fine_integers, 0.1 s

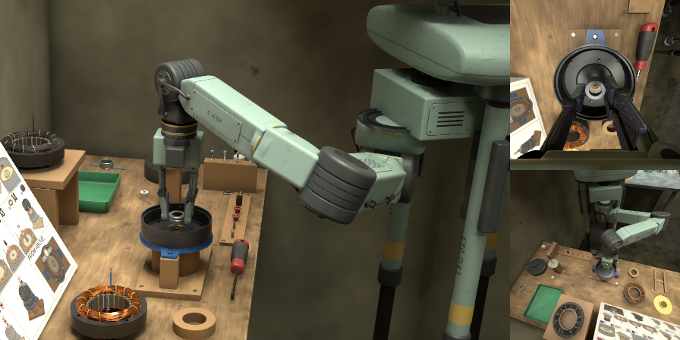R 623 -51 130, 0 0 -100, -92 39 0, 30. Base. Camera 994 1333 768, -33 -87 -36, -94 33 6
62304,-5067,12995,17318,-26155,-22,2986,0,0,0

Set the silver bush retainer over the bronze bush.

62336,-5104,12855,17330,-26183,-14,0,8,-12,-1
